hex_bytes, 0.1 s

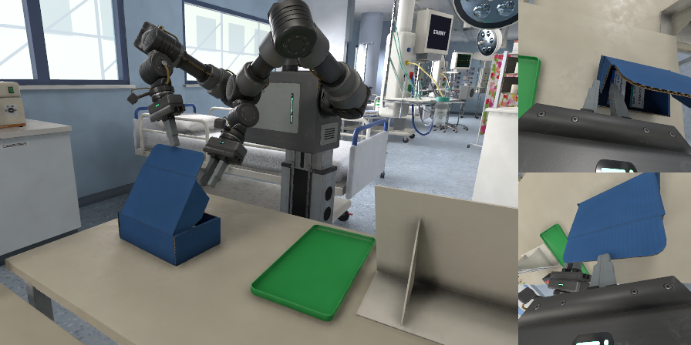R -234 178 952, 26 94 -23, -71 34 62, 0. L -128 267 873, -41 77 -49, -78 -2 62, 19. Base. Camera 459, 1 27 96, 100 -2 0

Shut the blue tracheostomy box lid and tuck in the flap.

7D780F81D800800800FF680676B7F077979F7AFDAC800800800
